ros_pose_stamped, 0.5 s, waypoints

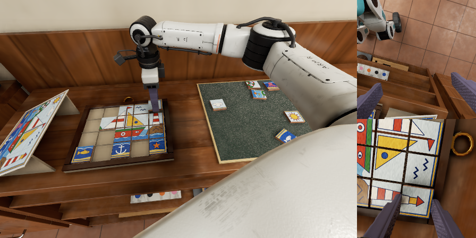R 560 -177 47, 0 0 -100, 92 -39 0, 55. L 280 359 284, 0 0 -100, 0 100 0, 128. Base. Head -30 50. Camera 137 -38 466, 56 -32 -77, -50 -87 0
right_pose: {position: {x: 0.5599, y: -0.1772, z: 0.0473}, orientation: {x: -0.833, y: -0.553, z: 0.000, w: 0.002}}
right_gripper: {position: 0.0550}
left_pose: {position: {x: 0.2795, y: 0.3592, z: 0.2836}, orientation: {x: -0.001, y: 1.000, z: 0.000, w: 0.001}}
left_gripper: {position: 0.1280}
base: {forward: 0.0000, left: 0.0000, turn_left: 0.000}
head: {pan: -0.522, tilt: 0.871}

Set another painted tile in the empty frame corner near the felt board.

right_pose: {position: {x: 0.5591, y: -0.1784, z: 0.0369}, orientation: {x: -0.833, y: -0.553, z: 0.000, w: 0.002}}
right_gripper: {position: 0.0452}
head: {pan: -0.519, tilt: 0.870}
